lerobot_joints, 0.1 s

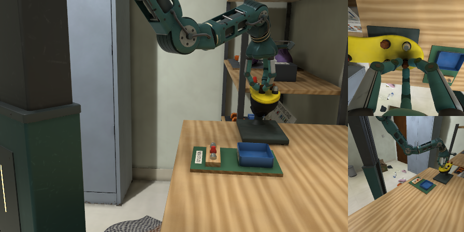R joints 15 30 81 18 -68 152, 617 -106 1008, 12 -2 -99, -97 -21 -11, 15, tips 0 -18 153, 12 7 153, -14 8 153. Torso joints 814. Base. Camera -434 -690 1207, 71 66 -25, 68 -73 1
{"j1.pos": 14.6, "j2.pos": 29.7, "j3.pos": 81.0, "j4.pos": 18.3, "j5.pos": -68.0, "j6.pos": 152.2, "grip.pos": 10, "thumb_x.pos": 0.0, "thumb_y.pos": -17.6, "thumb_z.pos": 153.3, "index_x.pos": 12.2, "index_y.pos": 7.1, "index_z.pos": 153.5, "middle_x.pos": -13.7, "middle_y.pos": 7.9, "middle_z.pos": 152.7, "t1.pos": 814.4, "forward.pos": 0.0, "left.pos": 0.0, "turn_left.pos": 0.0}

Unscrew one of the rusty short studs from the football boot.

{"j1.pos": 17.6, "j2.pos": 34.2, "j3.pos": 73.5, "j4.pos": 34.4, "j5.pos": -79.3, "j6.pos": 121.5, "grip.pos": 0, "thumb_x.pos": 0.0, "thumb_y.pos": -4.3, "thumb_z.pos": 147.8, "index_x.pos": 1.2, "index_y.pos": 0.5, "index_z.pos": 146.4, "middle_x.pos": -2.5, "middle_y.pos": 1.3, "middle_z.pos": 146.7, "t1.pos": 814.3, "forward.pos": 0.0, "left.pos": 0.0, "turn_left.pos": 0.0}
